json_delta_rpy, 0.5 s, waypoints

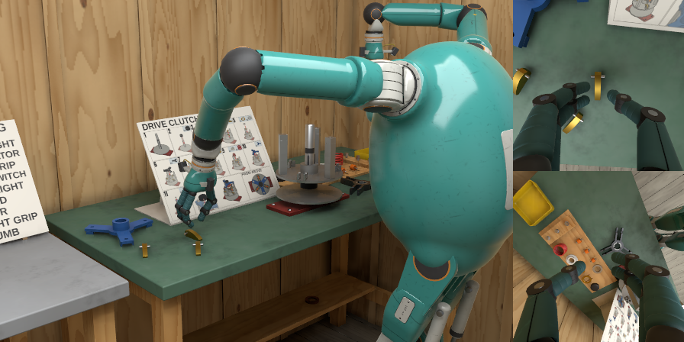R 400 -345 313, -1 0 -100, -80 60 0, 37, tips 0 -27 145, 12 26 147, -12 27 147. L 443 415 57, 27 -3 -96, -8 -100 1, 24, tips 0 21 145, 12 -20 146, -12 -20 147. Base. Camera -708 1471 604, 64 -72 -26, -75 -66 -1

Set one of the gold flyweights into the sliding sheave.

{"right": {"position": {"x": -0.1, "y": 0.2, "z": -0.1}, "thumb": {"thumb_x": 0.0, "thumb_y": -0.1, "thumb_z": 0.0}, "index": {"index_x": 0.0, "index_y": 0.0, "index_z": -0.1}, "middle": {"middle_x": 0.0, "middle_y": 0.1, "middle_z": -0.1}}, "left": {"position": {"x": -3.0, "y": 1.8, "z": -26.4}, "rotation": {"roll": 0.4, "pitch": 0.4, "yaw": 2.3}, "grip": 0.14, "thumb": {"thumb_x": 0.0, "thumb_y": -2.5, "thumb_z": 0.0}, "index": {"index_x": 0.0, "index_y": 2.0, "index_z": 0.0}, "middle": {"middle_x": 0.0, "middle_y": 2.5, "middle_z": 0.0}}, "base": {"forward": -0.1, "left": 0.1, "turn_left": 0.0}}
